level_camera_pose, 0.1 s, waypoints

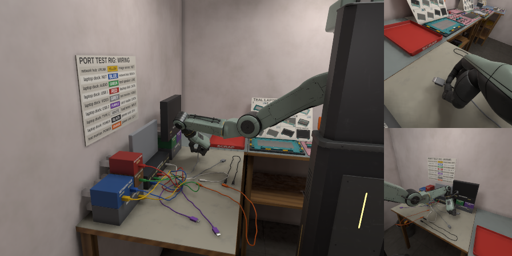R 39 508 1302, -16 90 41, 99 14 7, 0, tips 22 45 129, 25 63 131, 8 53 76, -13 51 68. Base. Camera 545, 0 27 96, 100 -1 0
R510627576484590541599514507000t500500500i500500500m500500500r500500500 B500500500

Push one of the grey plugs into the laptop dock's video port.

R509626574481590540598514515000t501506497i501495497r500499501 B501500500
